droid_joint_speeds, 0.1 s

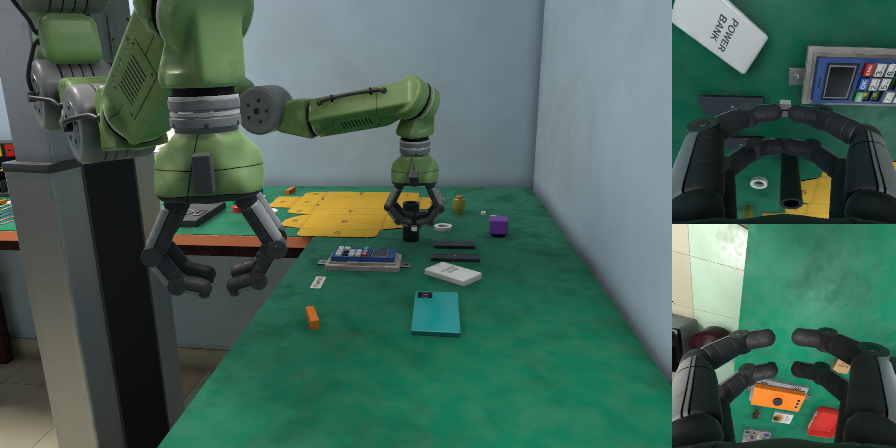R joints 32 -7 75 51 106 164 47, 449 -429 201, 0 0 -100, 90 44 0, 14, tips 18 -15 130, 18 15 130, -18 14 130, -18 -14 130. L joints 3 -23 78 44 38 -124 49, 477 244 80, -2 9 -100, -98 -18 0, 5, tips 18 11 131, 18 -10 132, -18 -6 129, -18 6 129. Torso joints 703. Base. Camera 727 -845 398, -35 90 -27, 94 35 -3

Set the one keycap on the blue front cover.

[-0.01, 0.01, -0.01, 0.00, 0.00, 0.00, 0.01, 0.89, 0.000, 0.000, 0.000, 0.000, 0.000, 0.000, 0.000, 0.000, 0.000, 0.000, 0.000, 0.000, 0.00, 0.02, -0.01, -0.01, 0.00, 0.00, 0.00, 1.00, 0.000, 0.000, 0.000, 0.000, 0.000, 0.000, 0.000, 0.000, 0.000, 0.000, 0.000, 0.000, 0.000, -0.251, -0.042, 0.00]
